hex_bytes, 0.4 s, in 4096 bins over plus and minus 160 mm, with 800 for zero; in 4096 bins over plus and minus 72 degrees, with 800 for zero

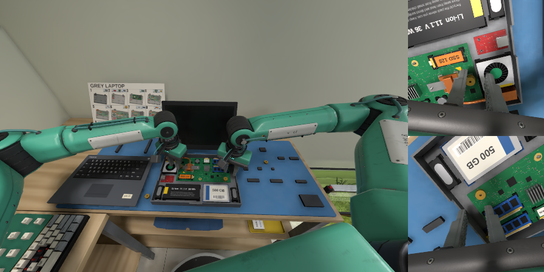R 106 468 318, 0 100 1, -90 0 43, 27. L -122 471 351, 1 100 0, -89 1 45, 26. Base. Camera 1341, 0 66 75, 100 0 0

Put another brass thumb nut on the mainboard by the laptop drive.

6A06BE7F180180438CC1FA398C17D3808802374C40800800800
